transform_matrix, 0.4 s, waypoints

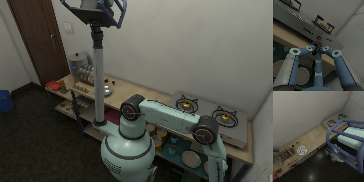R 174 -496 54, 100 7 0, 7 -100 4, 6, tips 0 -17 146, 5 5 145, -8 4 144. Base. Camera -596 -346 917, 70 41 -58, 51 -86 1
matrix: -0.001 0.070 0.998 0.174 0.038 -0.997 0.070 -0.496 0.999 0.038 -0.002 0.054; gripper: 0.006; thumb: 0.000 -0.017 0.146; index: 0.005 0.005 0.145; middle: -0.008 0.004 0.144
base: 0.000 0.000 0.000

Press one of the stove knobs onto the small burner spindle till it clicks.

matrix: 0.006 0.072 0.997 0.211 0.031 -0.997 0.072 -0.497 0.999 0.031 -0.008 0.058; gripper: 0.000; thumb: 0.000 0.002 0.136; index: -0.002 -0.011 0.136; middle: -0.003 -0.007 0.138
